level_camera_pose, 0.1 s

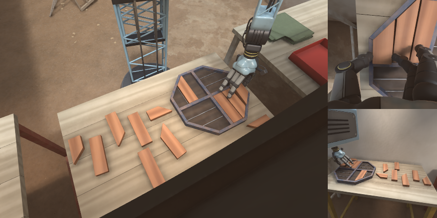R 411 727 546, 7 97 -24, -89 -5 -46, 49, tips 0 -37 175, 30 95 176, 0 35 177, -30 102 174. Base. Camera 1586, 1 88 48, 100 -1 0
R603682386507597476411495454049t500500500i500500500m500500500r500500500 B500500500

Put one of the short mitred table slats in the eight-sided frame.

R602682386507597476411495454035t500503500i500501500m500495500r500502499
